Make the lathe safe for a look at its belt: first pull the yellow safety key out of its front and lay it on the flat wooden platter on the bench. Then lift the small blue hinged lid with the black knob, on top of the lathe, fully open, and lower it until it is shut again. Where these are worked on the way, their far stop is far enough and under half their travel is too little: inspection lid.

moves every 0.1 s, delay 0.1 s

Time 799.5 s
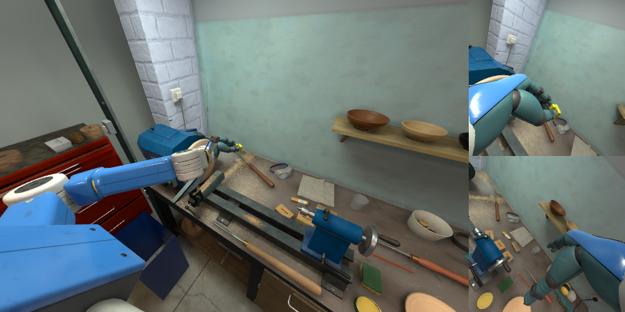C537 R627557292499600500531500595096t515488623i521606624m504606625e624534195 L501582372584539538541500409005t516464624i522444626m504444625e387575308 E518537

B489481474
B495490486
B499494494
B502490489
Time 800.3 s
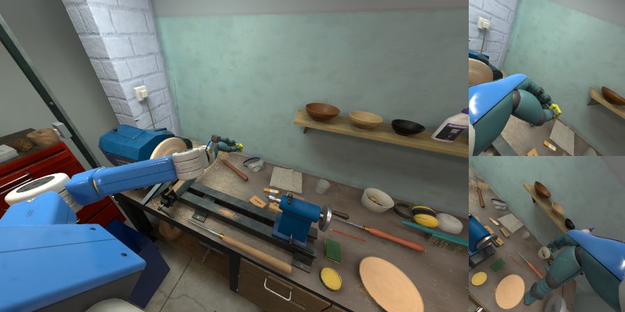C538 R630555291502600499531500595096t515488623i521606624m504606625e632533189 L504582371585538537541499409005t517464624i522444626m504445625e396575303 E518537

B505442440
Lt503482493 B505439436
B505435432
B505434430
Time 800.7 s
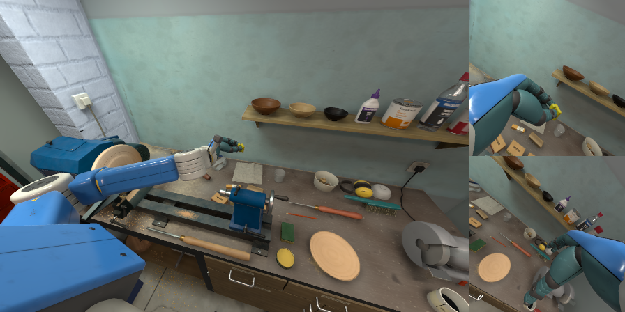C538 R630557291499600500531501595096t515488623i521606624m504606625e624534191 L503582371584539538541500409005t517464624i522444626m504445625e388576305 E518537

B505435429
B505437432
B505440437
B504446443
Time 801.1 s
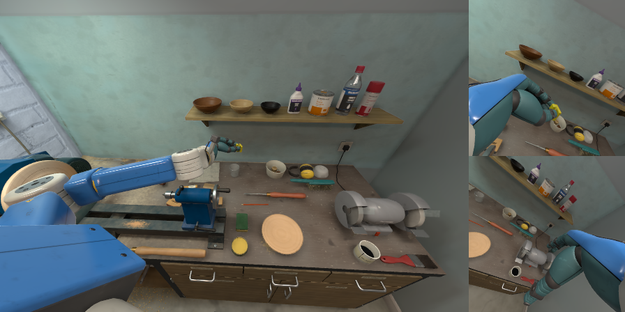C537 R628557292500600500531500595096t515488623i521606624m504606625e624534192 L502582371584539538541500409005t516464624i522444626m504445625e387575305 E518537

B504453450
B504463460
B504471469
B502482481
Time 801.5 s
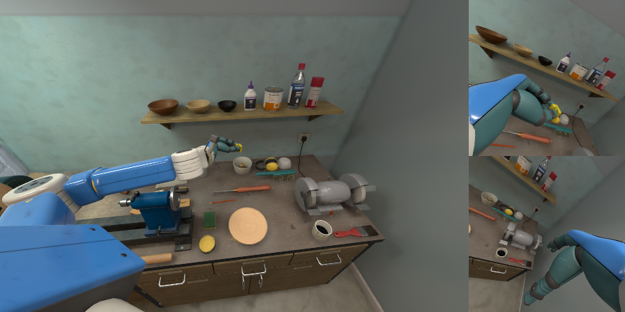C537 R627557292499600500531500595096t515488623i521606624m504606625e622534192 L501582372584539538541500409005t516464624i522444626m504445625e386575306 E518537

hold
hold
Lt502482493
hold
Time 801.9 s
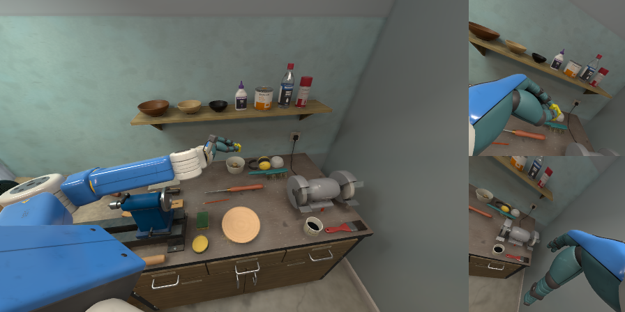C537 R626557292500600500531500595096t515488623i521606624m504606625e625533191 L500582372584539538541500409005t516464624i522444626m504445625e390574307 E518537

hold
hold
hold
hold
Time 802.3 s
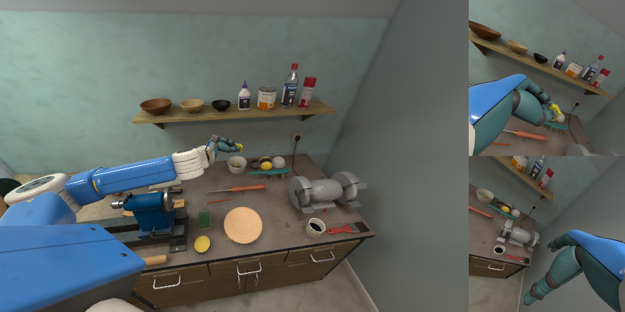C537 R629556292500600500531500595096t515488623i521606624m504606625e628533189 L502582371584539538541500409005t516464624i522444626m504445625e394575307 E518537

hold
hold
hold
L498509499500502503500
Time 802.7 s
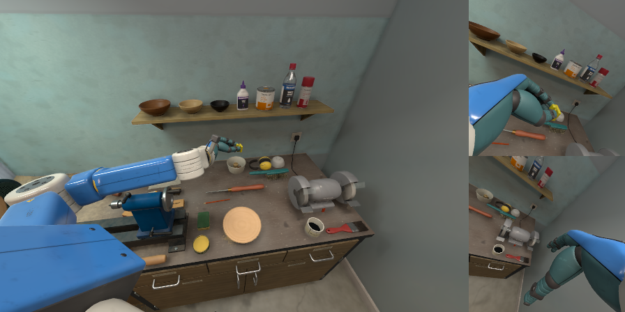C537 R628557292500600500531500595096t515488623i521606624m504606625e627534190 L502582371584539538541500409005t516464624i522444626m504445625e393575307 E518537

L500520498500504508500
L503533497499506513500
L505542496499507516500e505502504
L506547496499508518500
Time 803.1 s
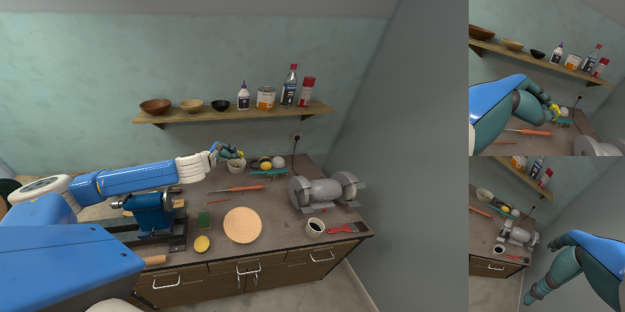C537 R628556292500600500531500595096t515488623i521606624m504606625e628534189 L503592371581549533535504407005t516464624i522444626m504445625e394576307 E518537

L505549496499508519500
L505549496499508519500
L504550496499508519500e513507509
L504550497499509519500e514506510
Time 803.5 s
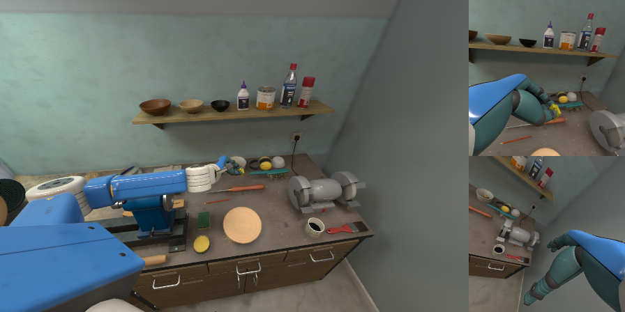C537 R628557292500600500531500595096t515488623i521606624m504606625e627534189 L505612369569569524523510403005t516464624i522444626m504445625e397579309 E518537

L504549497499509519500e515508510
L505550496498508519500e519511511
L505550496498508519500e521511511
L505550497499508519500e523512511
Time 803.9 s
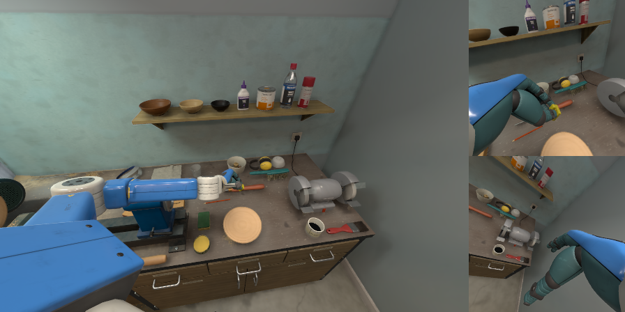C537 R628556292500600500531500595096t515488623i521606624m504606625e627534189 L506633368551585515509513401005t516464624i522444626m504445625e403582313 E518537

L504549498499508519500e524513510
L504551497499508519500e526514510
L504550498499508518500e528513510
L504551497499509519500
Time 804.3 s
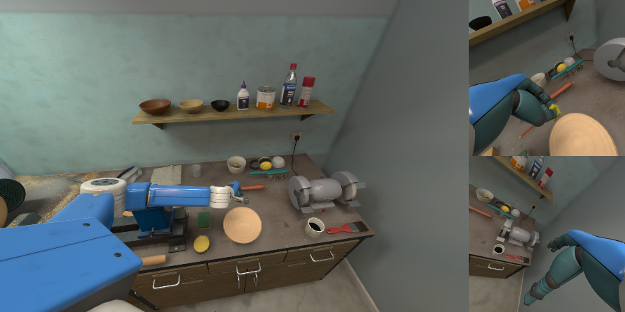C537 R628556292500600500531500595096t515488623i521606624m504606625e627533189 L507654367529595509494512401005t516464624i522444626m504445625e412587317 E518537

L504550498499509519500
L503551498499508519500
L503551498499508518500e538516504
L503550498499508518500e540515502
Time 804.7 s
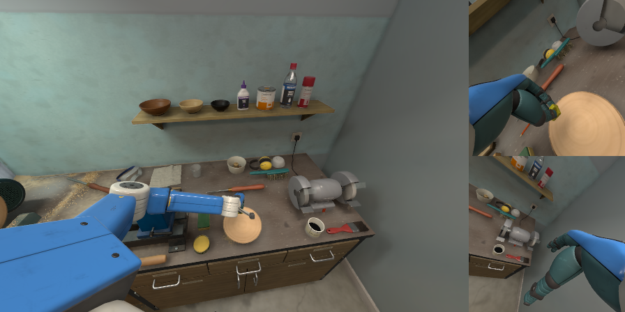C537 R628556292500600500531500595096t515488623i521606624m504606625e627534189 L508675366504600506480507402005t516464624i522444626m504445625e424593320 E518537

L502548498499508517500e541516500
L501543499499506513500
L500535499500504508500
L499525499500502504500
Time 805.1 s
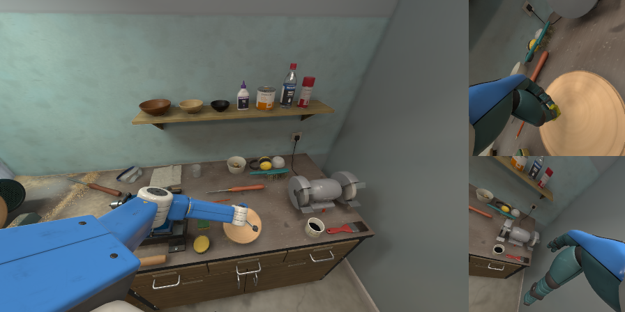C537 R628557292500600500531500595096t515488623i521606624m504606625e627534189 L508696366483598505470500405005t516464624i522444626m504445625e441601319 E518537

L499515499
L499506499
hold
hold
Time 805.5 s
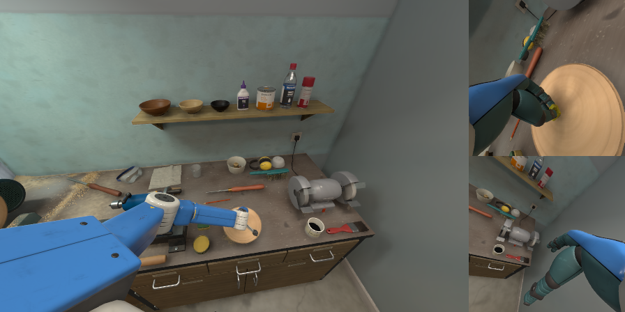C537 R628557292500600500531500595096t515488623i521606624m504606625e627534189 L508700366482598505469499405005t516464624i522444626m504445625e444604317 E518537

hold
hold
hold
hold
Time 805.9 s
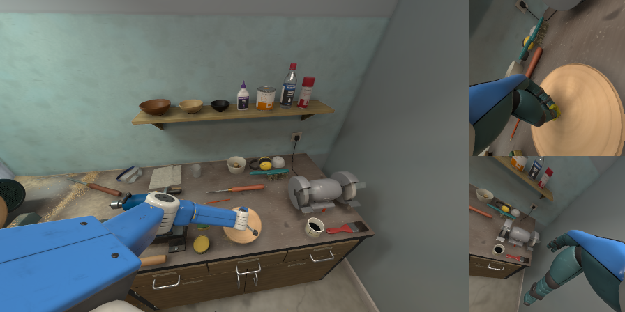C537 R628557292500600500531500595096t515488623i521606624m504606625e627534189 L508700366482598505469500405005t516464624i522444626m504445625e444604317 E518537

L499499500
hold
hold
hold
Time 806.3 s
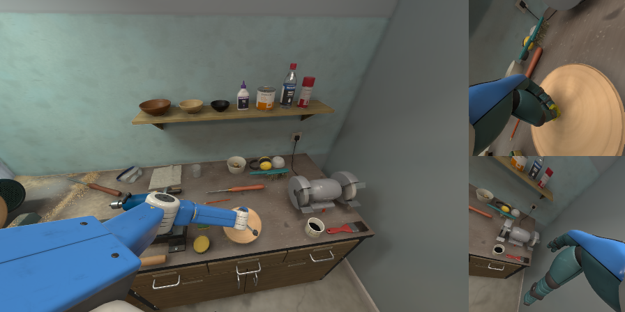C537 R628557292500600500531500595096t515488623i521606624m504606625e627534189 L508700366482598505469500405005t516464624i522444626m504445625e444604317 E518537

L499500499
L499502499
L499504499
L499505499
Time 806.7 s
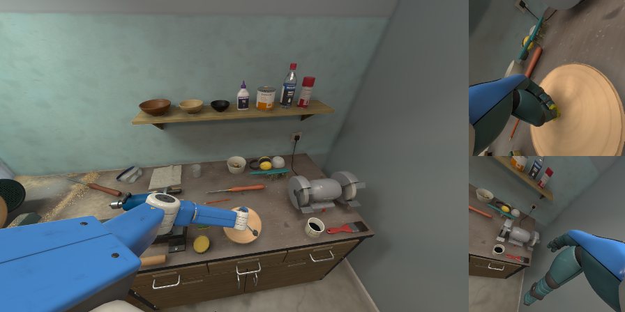C537 R628557292500600500531500595096t515488623i521606624m504606625e627534189 L508701366482598505469499405005t516464624i522444626m504445625e444604317 E518537

L499505499
L499505499
L499499499
hold
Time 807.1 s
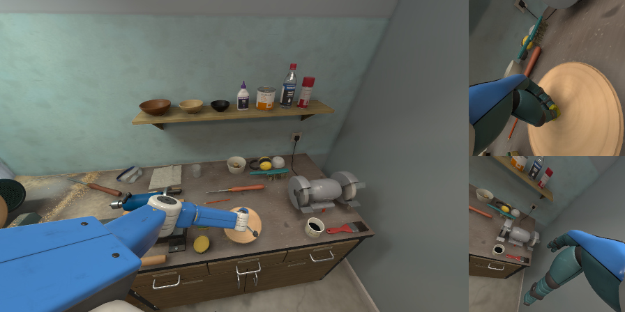C537 R628556292500600500531500595096t515488623i521606624m504606625e627534190 L509702366482598506469500405005t515465624i521445626m504445625e446605317 E518537

hold
hold
hold
hold
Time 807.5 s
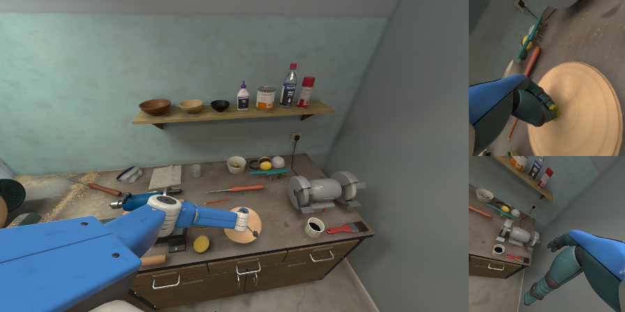C537 R628557292500600500531500595096t515488623i521606624m504606625e627534189 L509702366482598505469500405005t515465624i521445626m504445625e445605316 E518537

Lt503485496i499513495m501505498
L499499500t501494498i499505498m500502499
Lt500501500i500499500m500499500
Lt500503500i500497500m499497500
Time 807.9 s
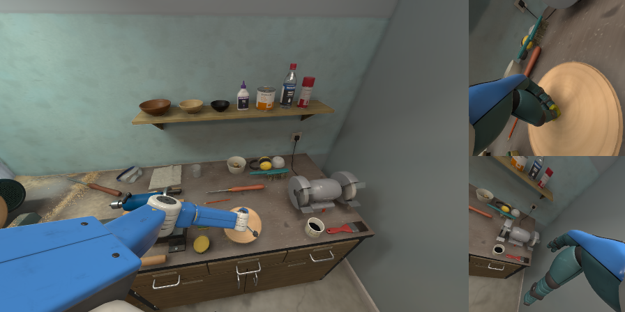C537 R628557292500600500531500595096t515488623i521606624m504606625e627534190 L509702366482598505469500405006t516465624i521444626m504445625e445605316 E518537

Lt500503500i500496500m500496500
hold
Lt500501500i500495500m500496500
Lt500499500i500497500
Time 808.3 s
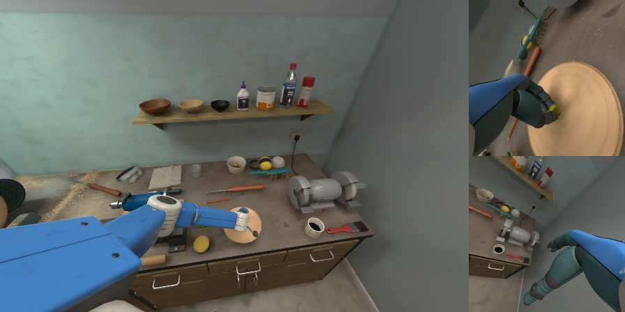C537 R628557292500600500531500595096t515488623i521606624m504606625e627534189 L509702366482598505469499405013t516469624i521441626m504441625e445605316 E518537

hold
hold
hold
Li500501499
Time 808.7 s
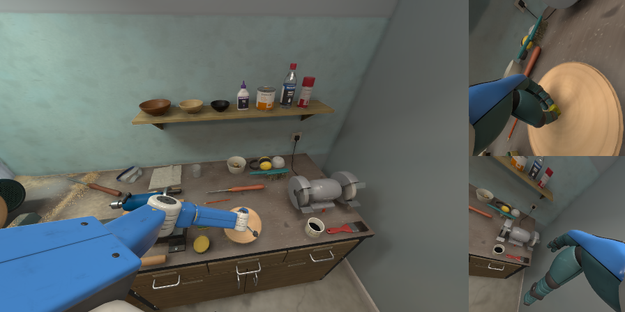C537 R628557292500600500531500595096t515488623i521606624m504606625e627534189 L509702366482598505469500405015t516468624i521438626m504438625e445605316 E518537

hold
L498498500
hold
hold
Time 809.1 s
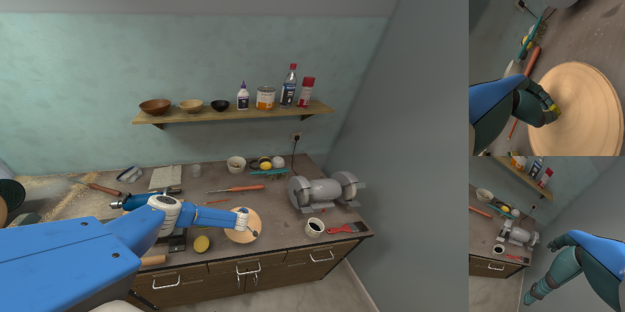C537 R628557292500600500531500595096t515488623i521606624m504606625e627534189 L508702366482598505469500405014t516468624i521439625m504438625e445605316 E518537

L499499499
hold
L499498499t500506500i500494500m500495500
L499492499t500518500i500482500m500483500
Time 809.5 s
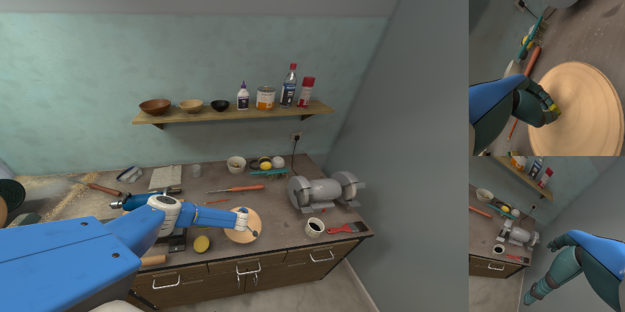C537 R628557292500600500531500595096t515488623i521606624m504606625e627534189 L508702366482598505469500405014t516468624i521439625m504438625e445605316 E518537

L498483500500499500500t500519500i500481500m500482500
L497468500502495497500i500486500m500486500
L496455499504491494500
L493445498506487491500e471483507
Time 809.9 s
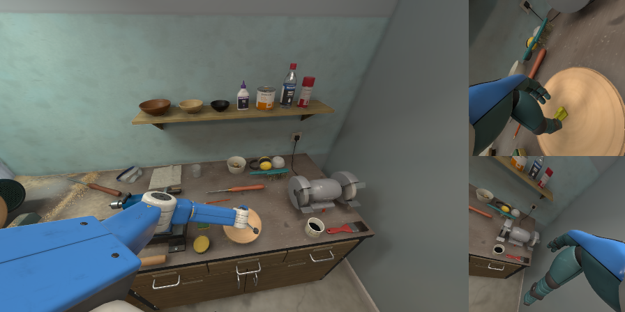C537 R628557292500600500531500595096t515488623i521606624m504606625e627534189 L508694366484599506473502404051t515486624i521420625m504420625e442603318 E518537

L491442498506485490500e471482506
L489441499506485489500e472483504
L487442499506485489500e473485501
L484442499506484489500e474485500
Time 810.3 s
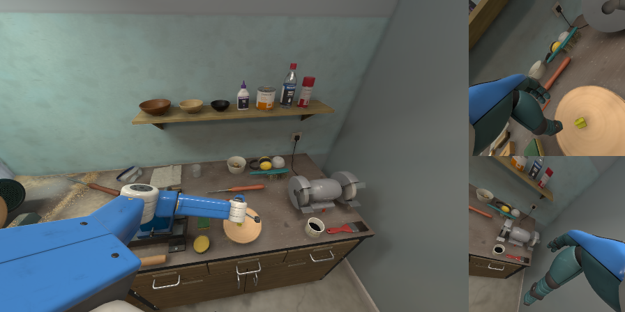C537 R628556292500600500531500595096t515488623i521606624m504606625e627534189 L506671366496599513493512401054t515487624i521419625m504419625e430596320 E518537

L482443499506484489500e475485499
L479444499507484490500e475484498
L476445499507484490500e476484497
L472446499507484489500e474484495
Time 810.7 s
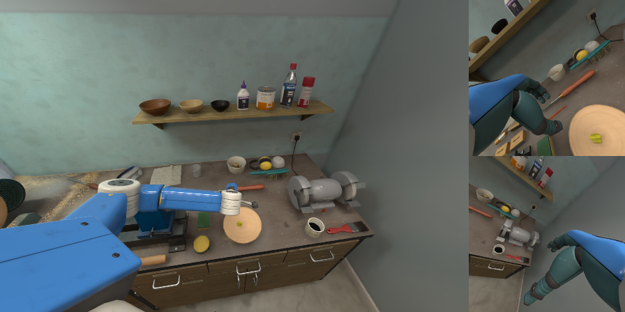C537 R628557292500600500531500595096t515488623i521606624m504606625e627534189 L499650366507597522516520403054t515488624i521419625m504419625e420590319 E518537

L470448500506485489500e473482494
L467450500506485489500
L464452500506484490500
L460455500506484490500
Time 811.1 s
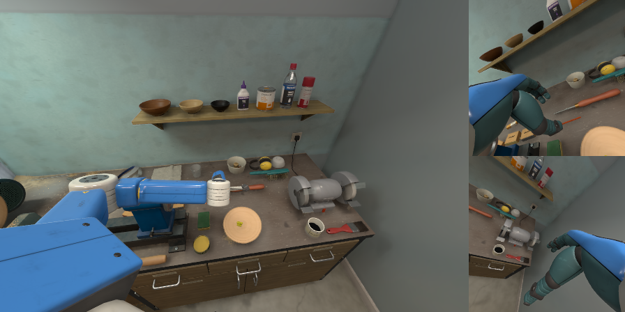C537 R628556292500600500531500595096t515488623i521606624m504606625e627534189 L488629367516593532539524411054t515488624i521419625m504419625e409583317 E518537

L458457500506484490500
L456459500507485489500e470474483
L454463499507485489500e469471480
L451465500507484490500e468469477
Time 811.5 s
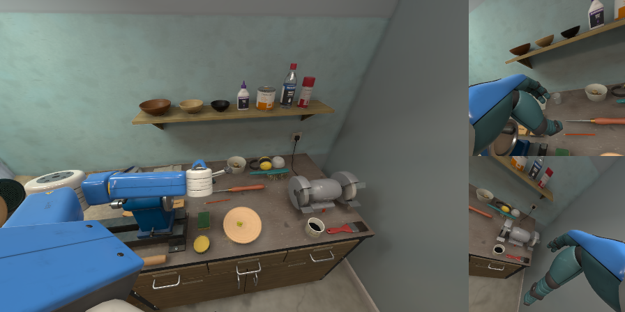C537 R628557292500600500531500595096t515488623i521606624m504606625e627534189 L472613368521587544561524424054t515488624i521419625m504419625e397575311 E518537

L449468500506484490500
L448471500506484490500
L448474500507485489500
L446476500507484489500
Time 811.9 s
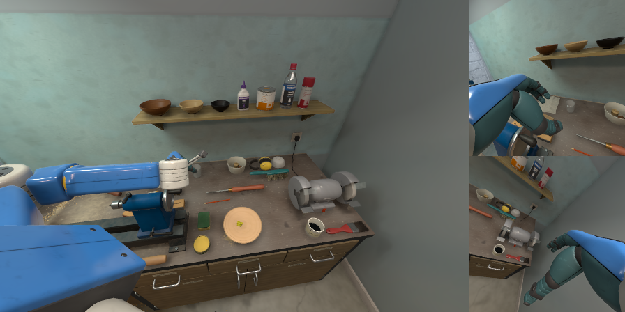C537 R628557292500600500531500595096t515488623i521606624m504606625e628534189 L453601369522580556578519441054t515488624i521419625m504419625e385562301 E518537

L445478500507484489500
L444481500506485490500
L446483500506485490500
L459487500505489492500
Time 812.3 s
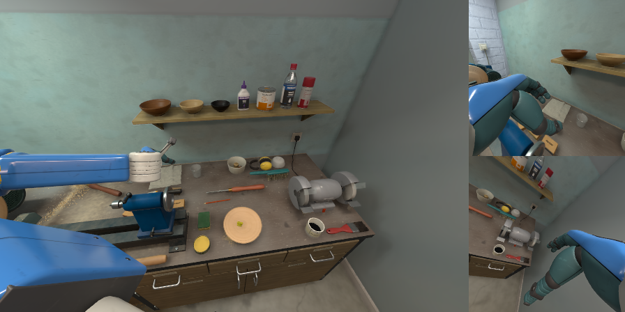C537 R628557292500600500531500595096t515488623i521606624m504606625e628534189 L431593370521571567591511460054t515488624i521419625m504419625e378542286 E518537

L475492500503493495500
L484496500502495498500
L486497500501496498500e502493495
L486497500501496498500e498496493
